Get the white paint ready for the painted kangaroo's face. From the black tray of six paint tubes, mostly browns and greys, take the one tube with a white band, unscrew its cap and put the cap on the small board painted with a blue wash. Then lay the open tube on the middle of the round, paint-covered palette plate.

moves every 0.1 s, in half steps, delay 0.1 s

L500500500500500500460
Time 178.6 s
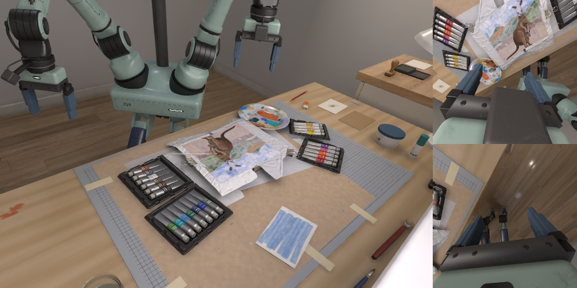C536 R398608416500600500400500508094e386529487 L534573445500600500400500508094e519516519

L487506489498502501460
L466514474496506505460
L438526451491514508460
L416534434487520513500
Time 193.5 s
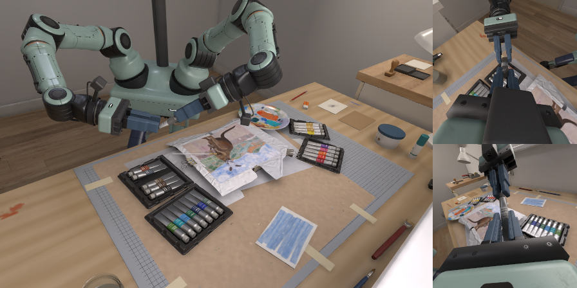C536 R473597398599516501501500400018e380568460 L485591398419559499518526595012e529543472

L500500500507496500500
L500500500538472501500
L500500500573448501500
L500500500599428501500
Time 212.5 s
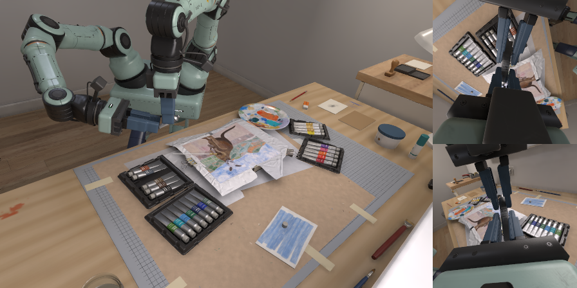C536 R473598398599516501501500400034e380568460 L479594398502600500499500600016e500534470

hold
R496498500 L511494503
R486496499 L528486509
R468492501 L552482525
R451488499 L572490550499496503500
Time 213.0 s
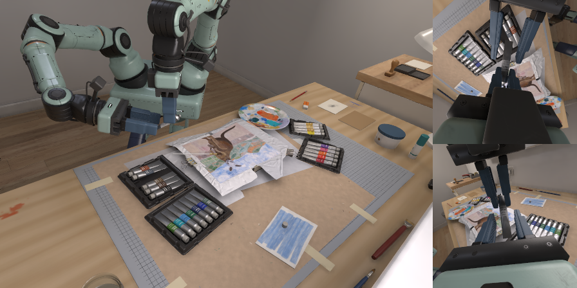C536 R473597398599516501501500400040e380568460 L481593398502600500499500600016e501534470

R437484500 L584500573496490505500
R434484500 L588512587492484507500
R439484499 L586518593491480508500
R449486500 L583522595490476511500
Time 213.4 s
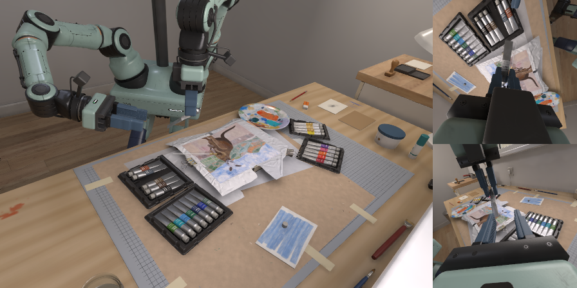C536 R463595398599516501501500400040e375566463 L494593409500600498494502600016e511526483

R464492498 L583524595490474511500
R481496500 L583526595489472513500
R493498500 L581526596489470513500
L581528596489470516500
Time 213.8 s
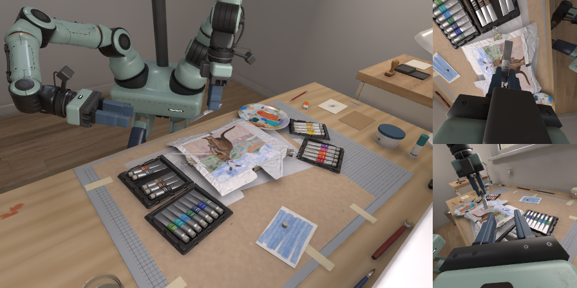C536 R456593398599516501501500400040e372565465 L508597425494599491479508598016e520519502

L578530595489468516500
L578532595490468518500
L578532595490468518500
L578534595491468520500
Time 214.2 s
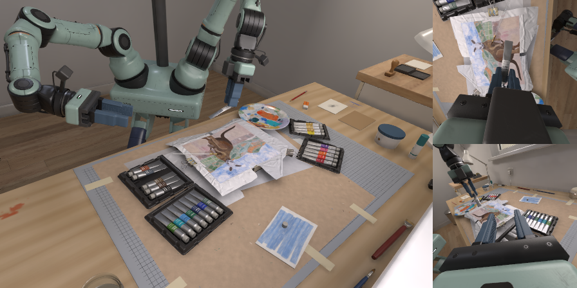C536 R456593398599516501501500400040e372565465 L522602441487598482461512591016e523517521

L576536595491468520500
L576538595492470521500
L575540593494470520500e515516568
L575542593494472520500e517518560
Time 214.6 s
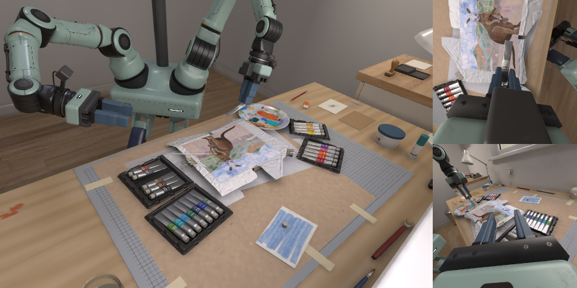C536 R456593398599516501501500400040e372565465 L535608458480594473443511581016e524518536

L575544593495474519500
L575548593494476517500
L574552591496478516500
L571558590496478516500
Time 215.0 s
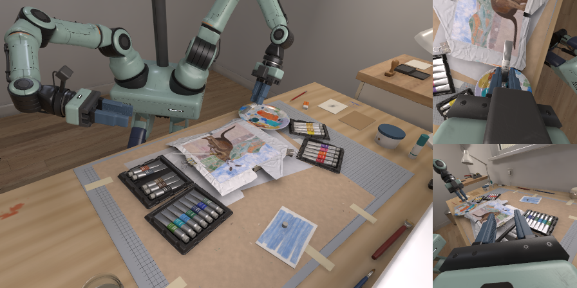C536 R456593398599516501501500400040e372565465 L548615474473590466430506571016e528521545

L568564585497482514500
L560568576499488510500
L546568561500494504500
L532564541
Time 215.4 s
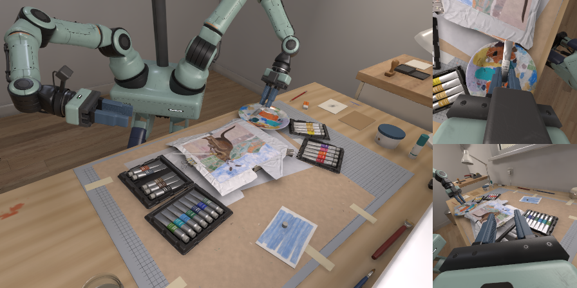C536 R456593398599516501501500400040e372565465 L560626488469586460422501563016e535527551

L516548523
L508528509
hold
hold
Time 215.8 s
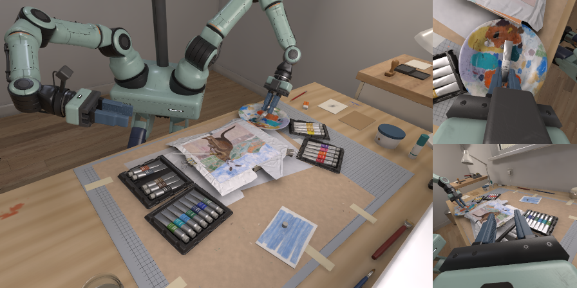C536 R456593398599516501501500400040e372565465 L564635494469586460421501562016e541533553

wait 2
L500502500
L500506500
L500510500
L500512500
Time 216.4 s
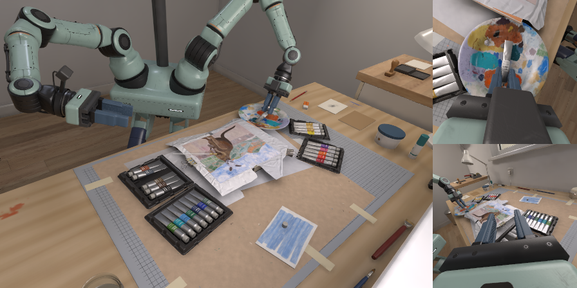C536 R456593398599516501501500400040e372565465 L564635494470587460421501562016e542533553

L500512500
L500512500
L500512500
L500510500
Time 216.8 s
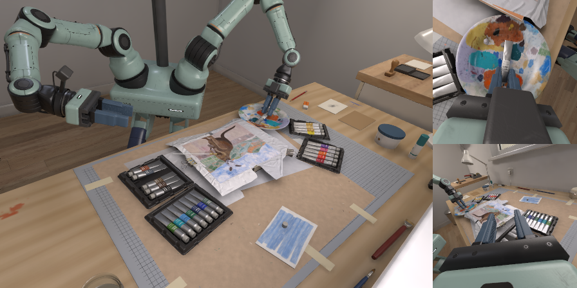C536 R456593398599516501501500400040e372565465 L564638494469587460421501562016e543534553

L500498500
hold
hold
hold
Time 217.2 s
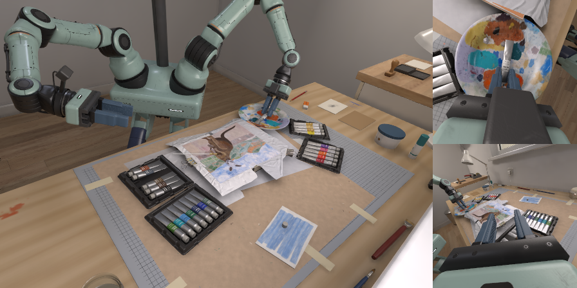C536 R456593398599516501501500400040e372565465 L564638494470587460421501562016e543534553

L500500500
hold
L500500500500500500515
hold
hold
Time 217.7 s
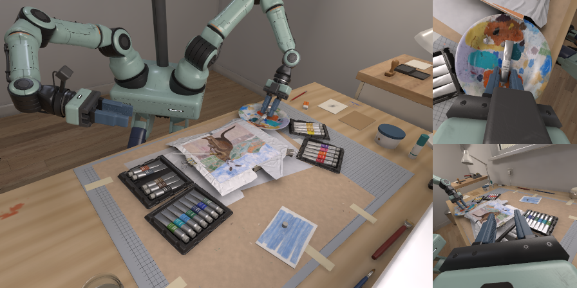C536 R456593398599516501501500400040e372565465 L564638494470587460421501562031e543534553

hold
L501498502
L502488503
L504472507
L509448511
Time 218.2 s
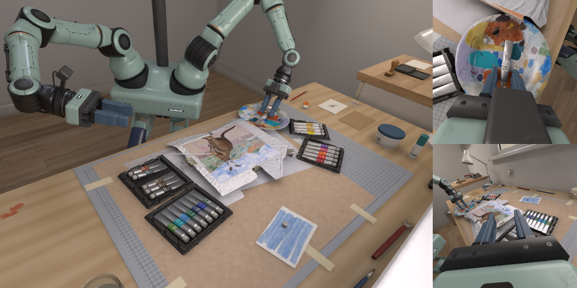C536 R456593398599516501501500400040e372565465 L564637494469587460421501562031e543534553

L514426515
L516410519
L514408520
L512422516
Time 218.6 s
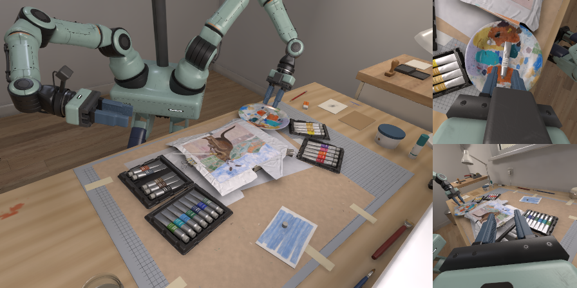C536 R456593398599516501501500400040e372565465 L566626496470587461421501562031e536529554

L509444511
L505468504
L501486502
hold
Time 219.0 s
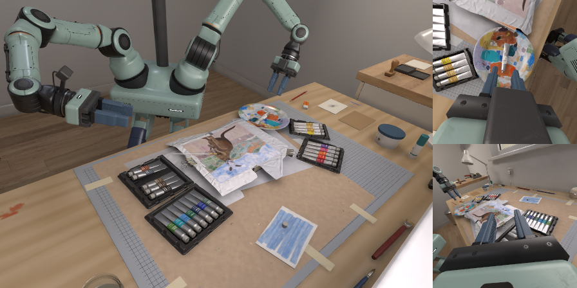C536 R456593398599516501501500400040e372565465 L568615499470587461421501562031e531526555

hold
hold
hold
hold
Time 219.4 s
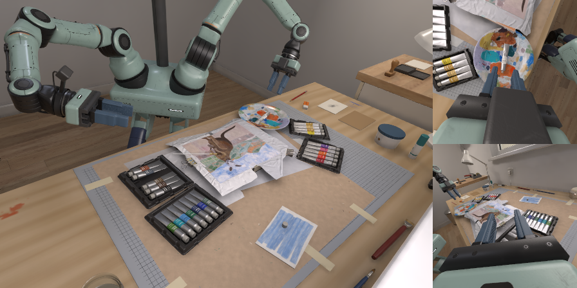C536 R456593398599516501501500400040e372565465 L568615498470587460421500562031e530526556

hold
hold
hold
hold
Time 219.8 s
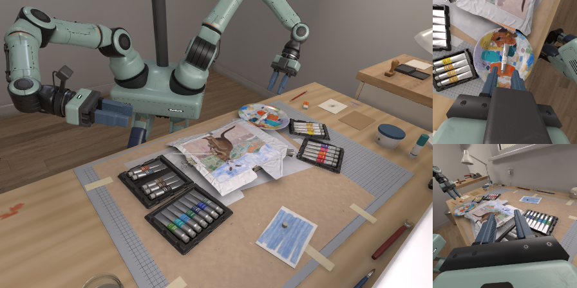C536 R456593398599516501501500400040e372565465 L568615498469587460421500562031e530526556

hold
hold
hold
hold
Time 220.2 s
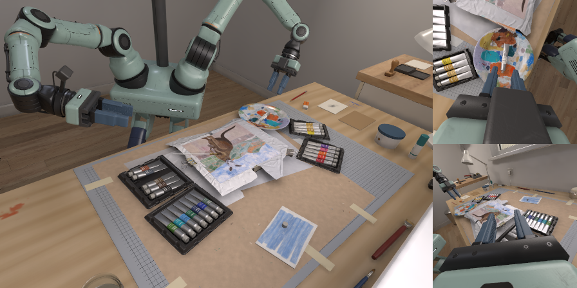C536 R456593398599516501501500400040e372565465 L568615498469587460421500562031e530526556

done
